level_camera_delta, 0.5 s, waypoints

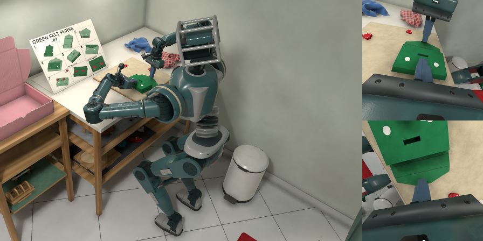R -18 1112 1713, -10 99 -10, -74 -1 67, 0. L -109 1100 1612, 61 39 69, 75 1 -67, 0. Base. Camera 1154, 9 64 76, 99 -14 0

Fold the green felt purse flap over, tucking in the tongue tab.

R519507522500500500500 L500503500499500500501 B500500500
